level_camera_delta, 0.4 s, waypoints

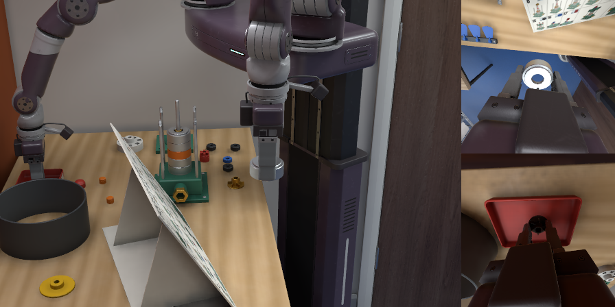R -501 824 1550, -1 100 0, -21 0 98, 31. L 59 537 1063, 0 100 0, 3 0 100, 59. Base. Camera 855, 0 44 90, 100 1 0

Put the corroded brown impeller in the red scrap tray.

R500485500499500499500 L501499500500500500490 B500500500
